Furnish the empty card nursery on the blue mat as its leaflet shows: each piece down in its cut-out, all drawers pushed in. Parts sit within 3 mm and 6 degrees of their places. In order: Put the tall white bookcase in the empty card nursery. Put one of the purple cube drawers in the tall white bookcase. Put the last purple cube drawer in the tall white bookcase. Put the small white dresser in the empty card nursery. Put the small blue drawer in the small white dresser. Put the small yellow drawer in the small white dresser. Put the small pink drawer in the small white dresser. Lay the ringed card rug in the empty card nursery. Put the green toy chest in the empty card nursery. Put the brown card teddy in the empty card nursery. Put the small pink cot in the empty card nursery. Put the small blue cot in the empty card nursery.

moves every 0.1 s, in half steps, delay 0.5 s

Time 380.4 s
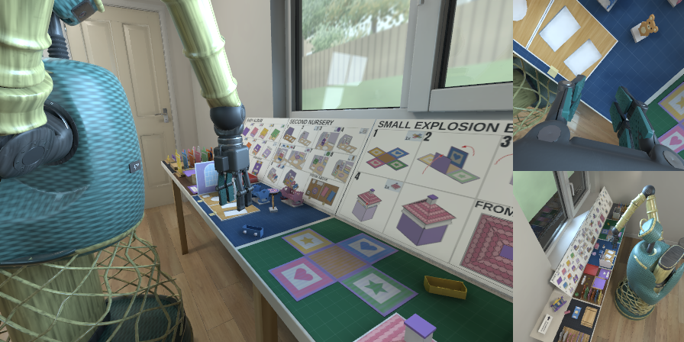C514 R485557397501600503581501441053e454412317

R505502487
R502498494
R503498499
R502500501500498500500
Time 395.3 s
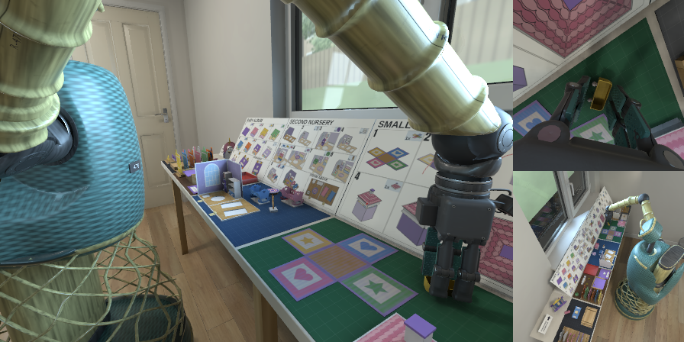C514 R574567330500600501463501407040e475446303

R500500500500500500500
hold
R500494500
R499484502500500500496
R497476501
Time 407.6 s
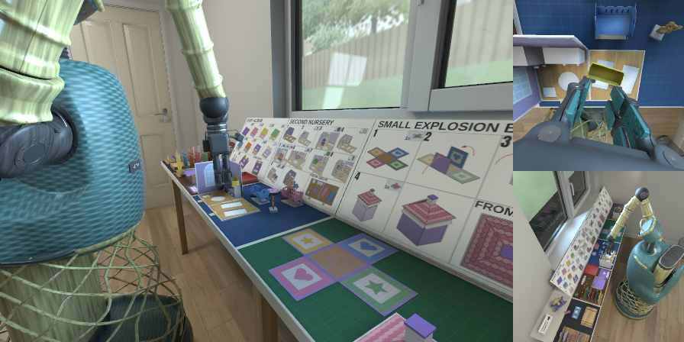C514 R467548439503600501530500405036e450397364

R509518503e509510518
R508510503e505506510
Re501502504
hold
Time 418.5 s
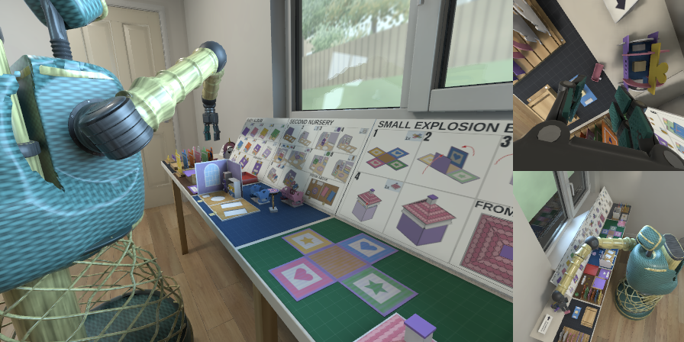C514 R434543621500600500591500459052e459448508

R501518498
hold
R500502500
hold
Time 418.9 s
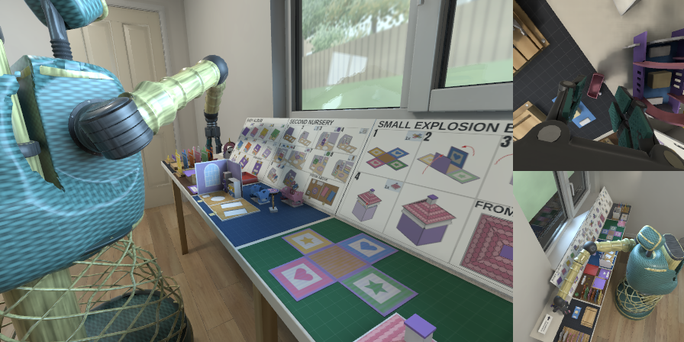C514 R433558622500600501591500459052e459457512

hold
hold
hold
hold
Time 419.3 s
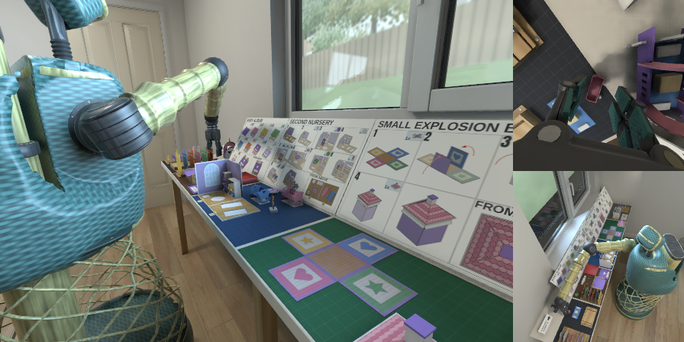C514 R433559622500600501591500459052e459458512

R498506499500502500488
R496514499
R494524498500502500500
R496530499500502500500
R498526499500502500500
R499516502
R500508500
hold
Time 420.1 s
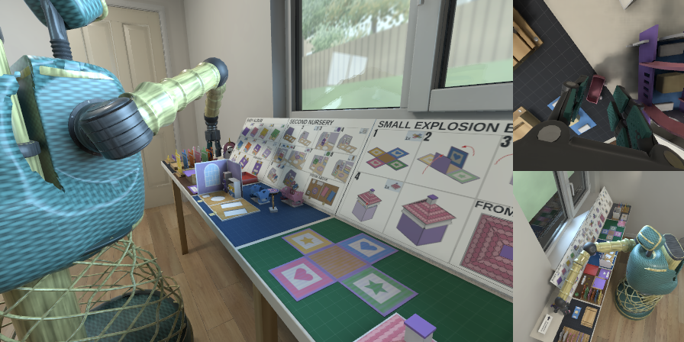C514 R433562621500600501591500458040e459459513

R500502500
hold
hold
hold
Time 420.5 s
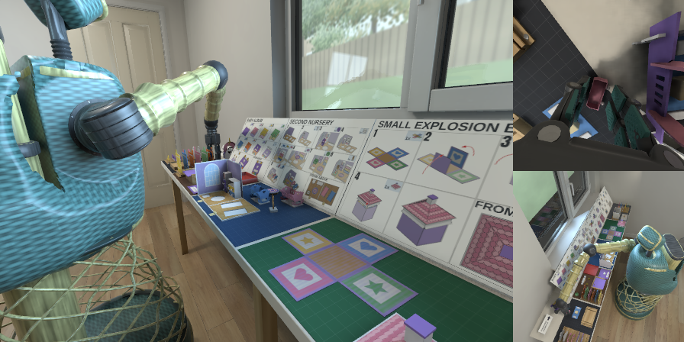C514 R432566622500600501590500457040e458461514

hold
hold
R501500498500500500487
hold
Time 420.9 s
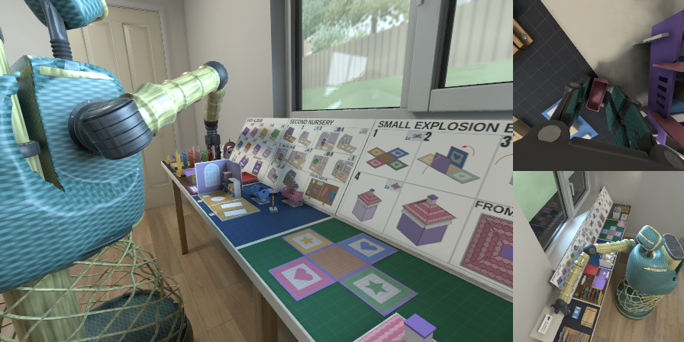C514 R432567622500600501590500457040e458461514

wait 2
R500494500500500500496
R500484500
R498476499
R498474499
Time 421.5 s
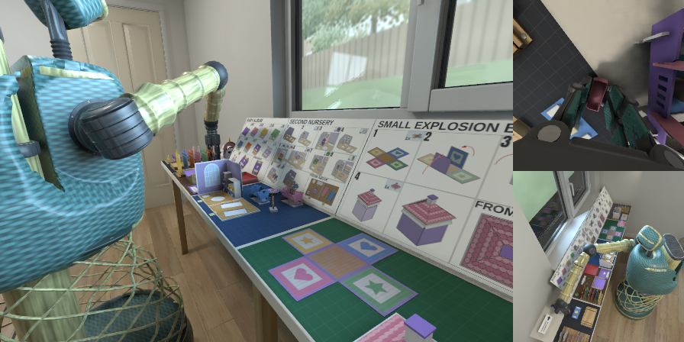C514 R433567621500600501590500457029e458461514

R500480500e503494497
Re504500499
R500498500
hold
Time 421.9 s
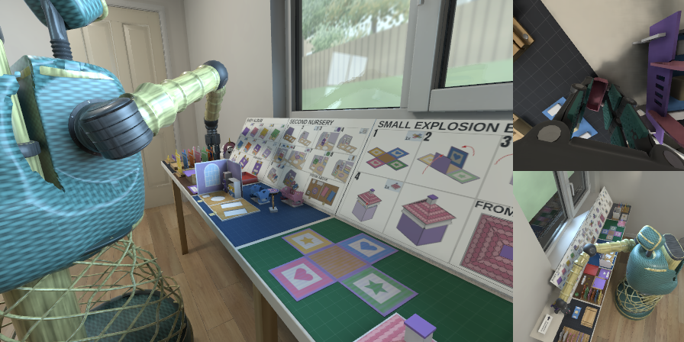C514 R432564621500600501590500457029e458459513

hold
R500478500
R500454500
R498426499
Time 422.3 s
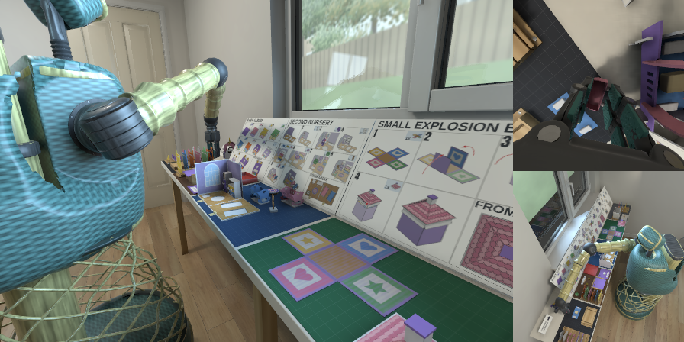C514 R433562621500600501590500457029e459458513

R499410497e500460483
R502400494e503456478
R508402484e508450471
R519422456498496499500e526440454
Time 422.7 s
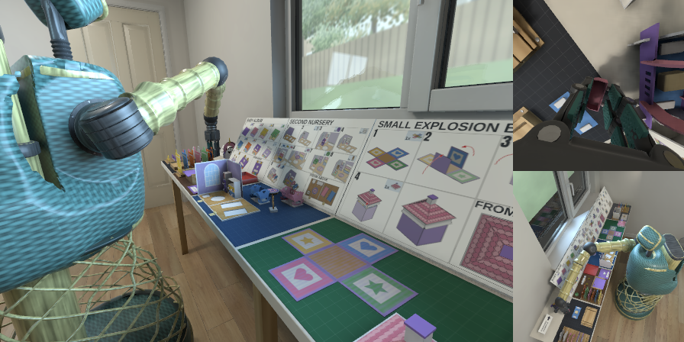C514 R432555621500600501590500457029e458455512

R530448426498492499500e547434438
R538476407499492502500e559438427
R541494400499492502500e562448424
R542502398497492501500e562456424
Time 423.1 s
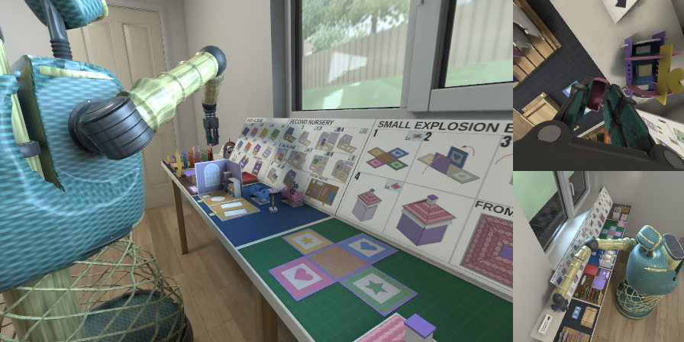C514 R433536620500600501590500457029e459445506

R542500398497492501500e558460425
R542500398497492501500e556464424
R540502397497492501500e555468421
R542502398497492501500e553472419
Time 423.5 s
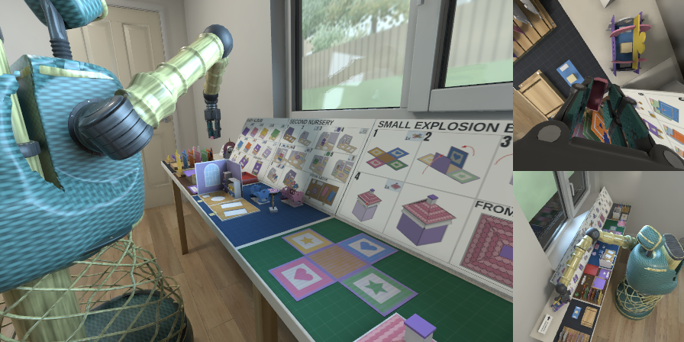C514 R442529599500600502593501463029e470431491

R544502397498492499500e550474418
R542502398498492499500e548478417
R539502399497492501500e546482416
R541502400497492501500e543486413
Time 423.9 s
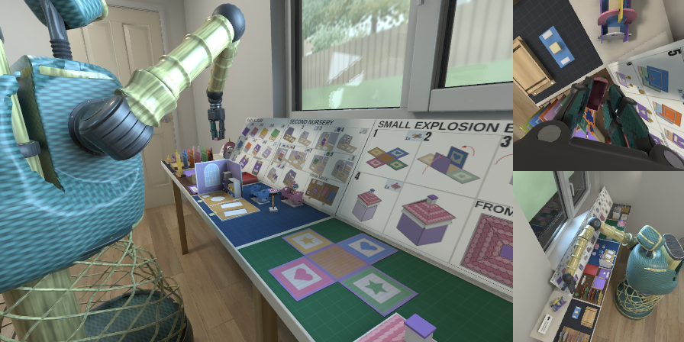C514 R449529579500600501595501468029e483423474

R542502398497492501500e542490409
R540500397498492499500e541494406
R542500398498492499500e539496406
R541502400497492501500e537500405
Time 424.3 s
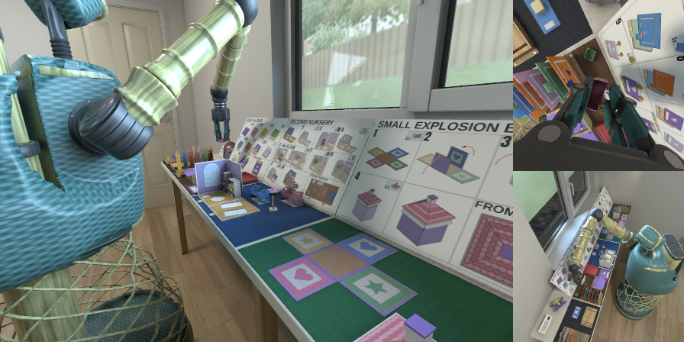C514 R458529557500600501597501474029e493417455

R541502400497490501500e536504400
R540502397498492499500e533510397
R542502398498492499500e530514394
R541502400498492499500e527518391
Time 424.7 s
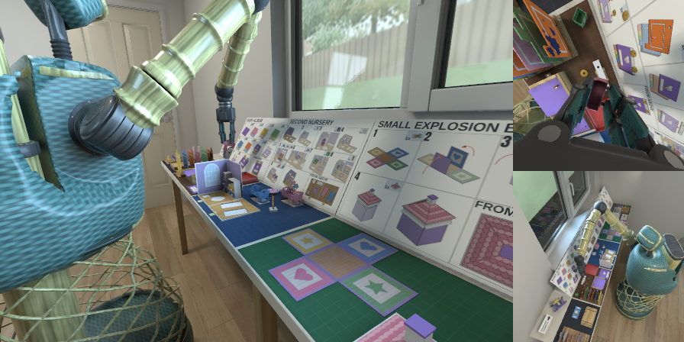C514 R467529535499600501598501480029e502415434

R541502400498492499500e526524388
R541502400498492499500e523530385
R539504399497492501500e521538384
R536522407496492501500e521546397
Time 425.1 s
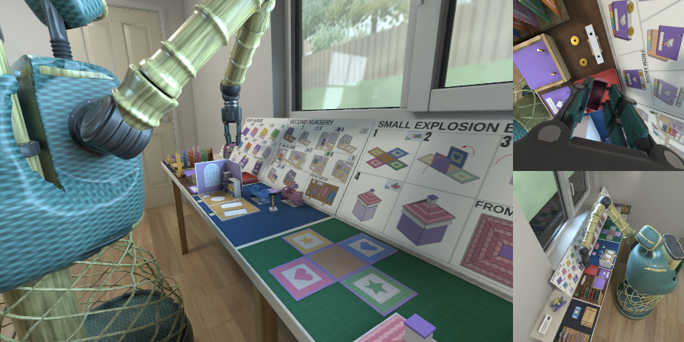C514 R476530513499600501599501486029e510417411

R532544418496492499500e521550421
R522574448e522540467
R510596478e526530517
R502606494e527526543
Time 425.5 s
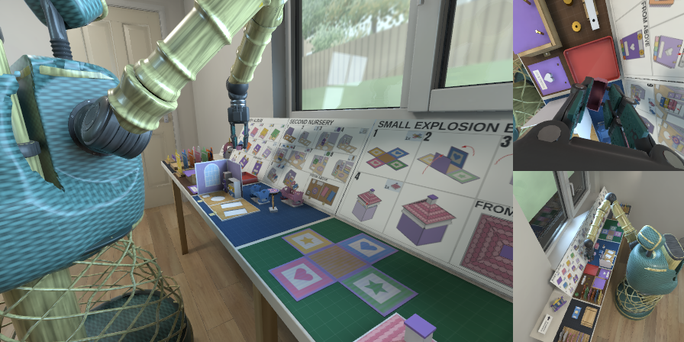C514 R485530492498600501600502492029e515424385

R499600497
R499576497
R500548500502500501500
R499526502
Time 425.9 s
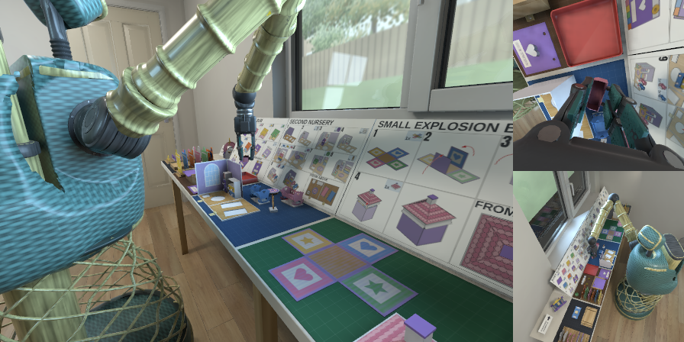C514 R490548480499600499600501496029e521434377

R499516502
R499508502
hold
hold
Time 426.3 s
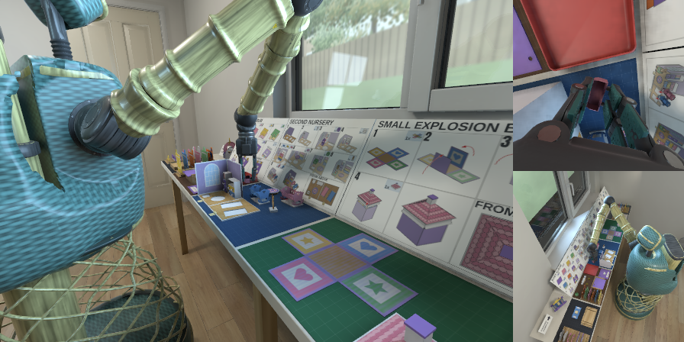C514 R490562479499600499600501496029e524437386

hold
hold
hold
hold
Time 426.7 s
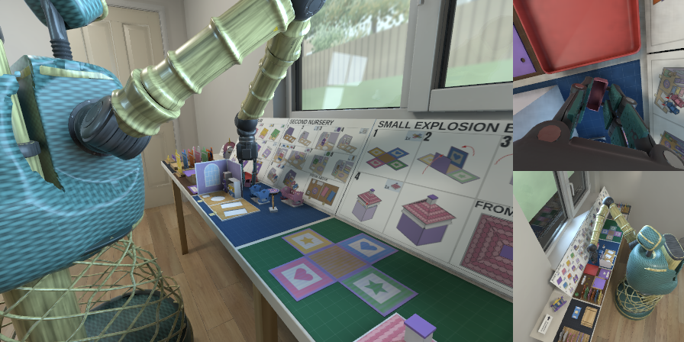C514 R490564480499600500600501496029e525438387

R500502500
R502506501e505508498
R502510501
R504510499
R502508501
R500506500
R500506500
R500504500
hold
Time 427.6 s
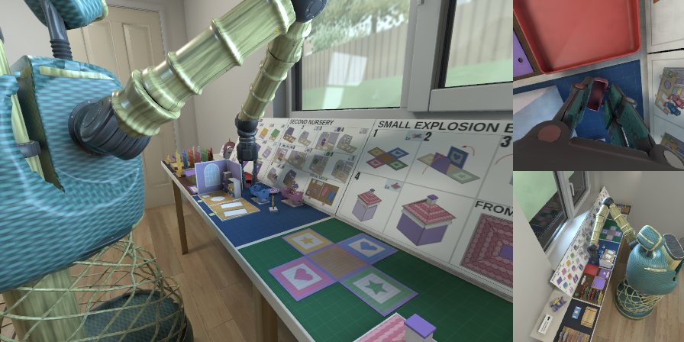C514 R491566480499600499600501496029e526439387

hold
hold
hold
hold
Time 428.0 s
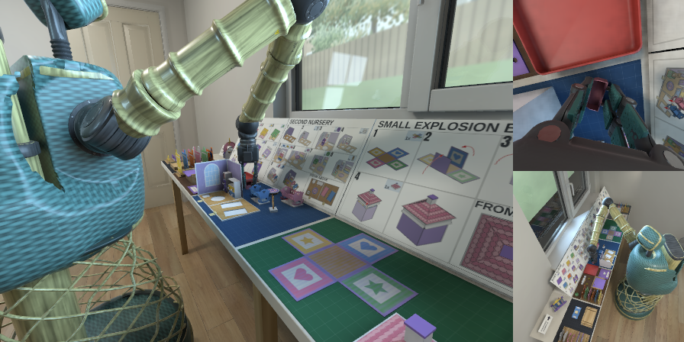C514 R491567480499600500600501496029e526440388

hold
hold
R498500499500500500525
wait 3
R499498502
R502490501501490498500
R504480501501478498500
R506478500502462501500
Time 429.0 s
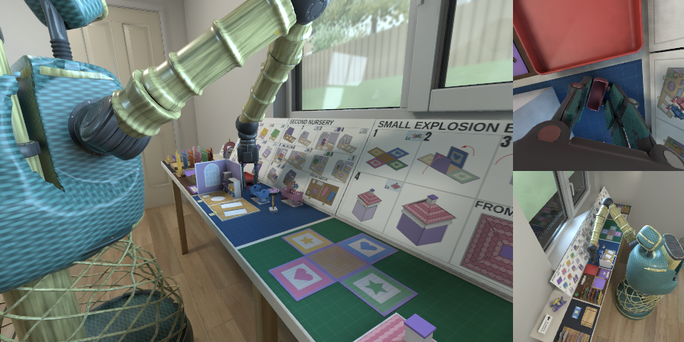C514 R491567480499600500600501496054e526440388

R510482501502446501500e505516472
R513488500503434499500e509522474
R513492500503428499500e508522475
R511492499502428501500e508522477
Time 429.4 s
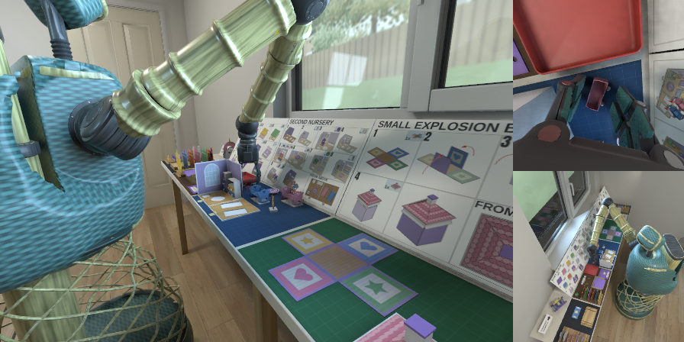C514 R492565480499600500600501504054e526439387

R511494499502428501500e507522479
R513496500502428501500e507522481
R515496501502428501500e508524482
R513496500502428501500e508522484
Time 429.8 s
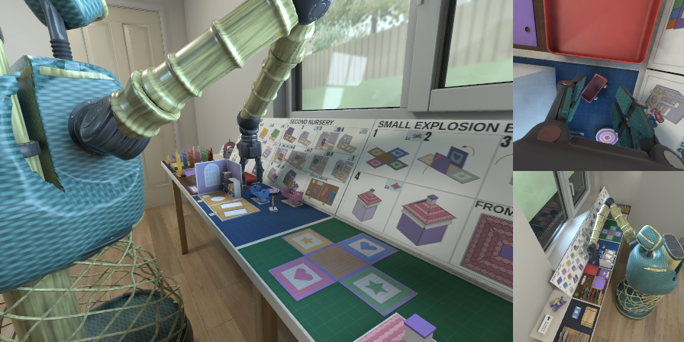C514 R494563480499600501590500543054e527443381

R511496499502430501500e506520487
R509498499500446500500e505516491
R506498500500464500500
R502498501500478500500
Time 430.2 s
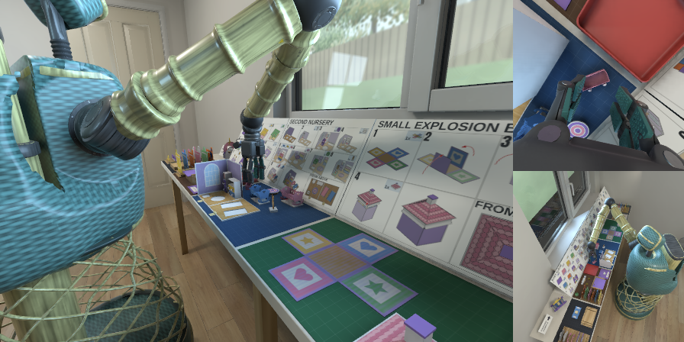C514 R497561479498600501555500584054e529448376

R502498501500488500500
hold
hold
R497500501500500500500
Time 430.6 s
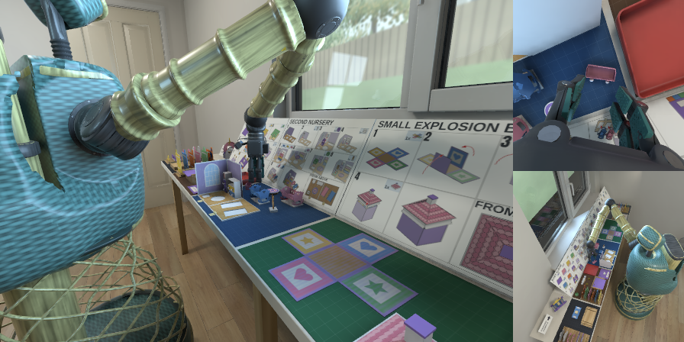C514 R499561479497600501510499600054e530451374

hold
R500500500
hold
hold
